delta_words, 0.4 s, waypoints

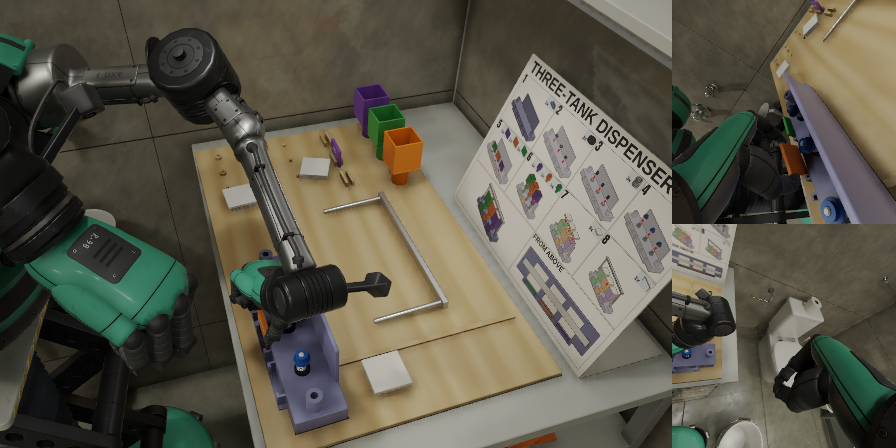R -142 408 292, 0 100 1, 95 1 -31, 0, tips 15 37 123, 18 49 125, 7 44 68, -10 41 61, -22 40 55. L -99 654 512, -27 96 2, 34 11 -93, 30, tips 15 -16 124, 15 -76 125, 6 -45 63, -10 -43 56, -22 -41 51. Base. Camera 729, 0 68 73, 100 0 0

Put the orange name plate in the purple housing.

R right 0t500502499i500502500m500500500r500500500l500500500 L right 1 down 4 near 3 cw 2 close 15t501488499i501512498m500500500r500500500l500500500 B500500500
